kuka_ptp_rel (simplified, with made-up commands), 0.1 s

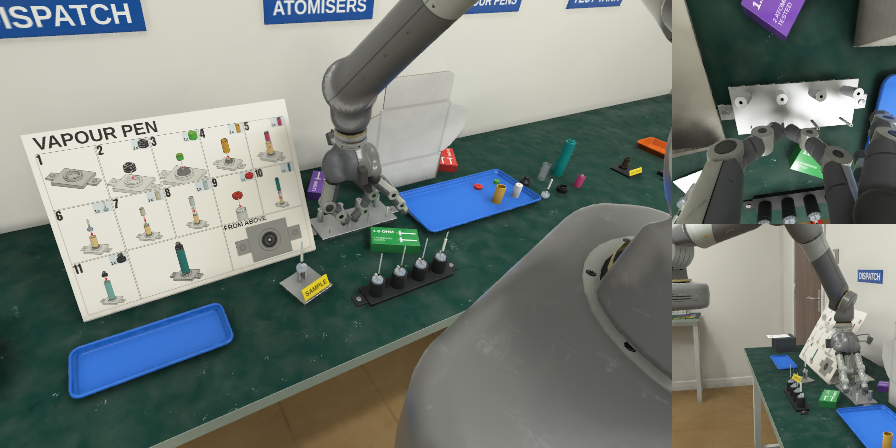R joints 51 68 36 94 126 -48 -33, 575 -257 844, 0 -10 -99, -37 -92 9, 1, tips 0 -13 176, 30 114 166, 0 11 178, -30 112 167. Torso joints 907. Camera 111 259 1354, 55 -56 -61, -68 -73 6

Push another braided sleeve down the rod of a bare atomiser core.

PTP_REL {A1 0.85, A2 -1.39, A3 1.05, A4 1.07, A5 0.77, A6 -0.97, A7 0.00}
GRIP(0.0)
